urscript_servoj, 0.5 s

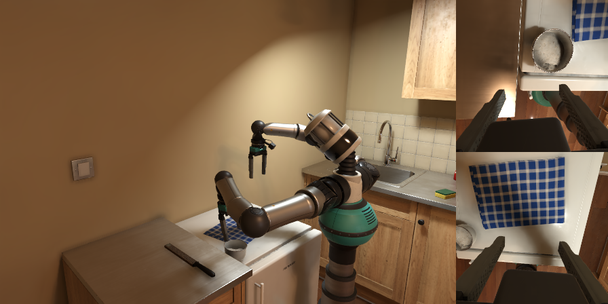R joints 118 9 -101 63 -63 97 -127, 462 0 291, 0 0 -100, 0 -100 0, 80. L joints 31 87 -21 117 102 -96 41, 298 326 163, -1 -19 -98, 19 -97 18, 80. Torso joints 253. Camera -546 1141 779, 71 -66 -24, -68 -73 0
servoj([2.0509, 0.1557, -1.7670, 1.0976, -1.0979, 1.6861, -2.2186]) # right
rq_move(0) # right
servoj([0.5442, 1.5196, -0.3623, 2.0400, 1.7879, -1.6722, 0.7077]) # left
rq_move(0) # left
set_torso([0.253])

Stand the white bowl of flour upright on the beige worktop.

servoj([2.0554, 0.1525, -1.7692, 1.0893, -1.0927, 1.6908, -2.2238]) # right
servoj([1.0996, 1.3067, -0.9830, 2.0502, 1.6954, -1.6458, 0.8549]) # left
set_torso([0.250])
